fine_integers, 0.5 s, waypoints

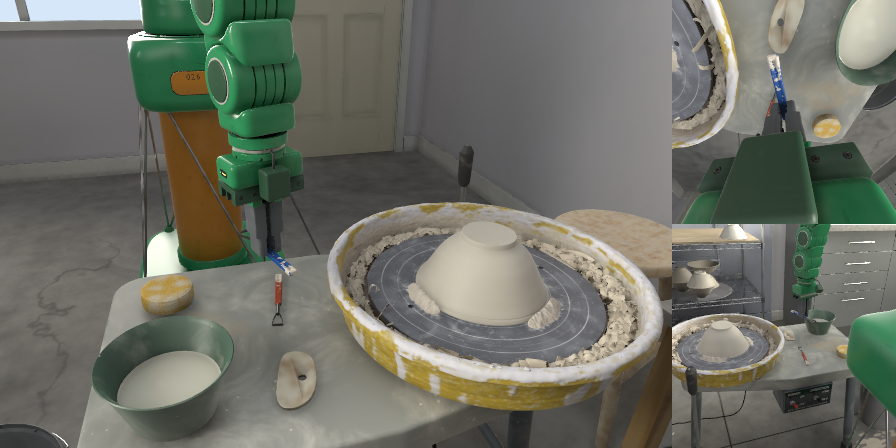R 628 78 659, 0 1 -100, 34 -94 -1, 10. Camera 1195 17 966, -86 24 -44, 26 96 1
62822,7769,65858,-30875,-5417,4,991

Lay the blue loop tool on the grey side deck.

62370,1940,56702,-31018,-4904,-24,12
